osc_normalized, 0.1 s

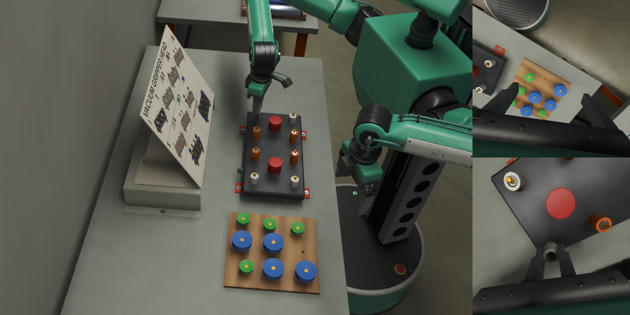R 471 -148 91, 0 -1 -100, 61 79 0, 23. L 425 381 264, 0 0 -100, 0 100 0, 110. Base. Camera 945 1016 1151, -23 -65 -72, -96 28 5

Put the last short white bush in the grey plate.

[-0.002, 0.002, -0.016, 0.000, 0.000, 0.000, 0.75, 0.000, 0.000, 0.000, 0.000, 0.000, 0.000, -1.00, 0.000, 0.000, 0.000]
